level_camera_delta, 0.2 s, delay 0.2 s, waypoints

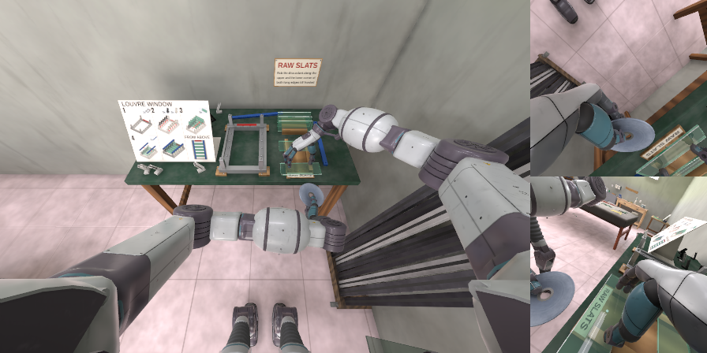R 174 677 572, 0 98 -20, -99 -2 -11, 88, tips 22 4 153, 34 111 154, 10 112 153. L 217 728 381, 14 18 97, 9 -98 17, 0, tips 20 -44 154, 33 -61 154, 10 -63 152. Base. Head 0 54. Camera 726, 0 81 58, 100 0 0

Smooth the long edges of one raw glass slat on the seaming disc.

R505527495497500501497t500502501i500499500m499498501 L486499507465508504500t498468487i497512494m497513493 B500500500
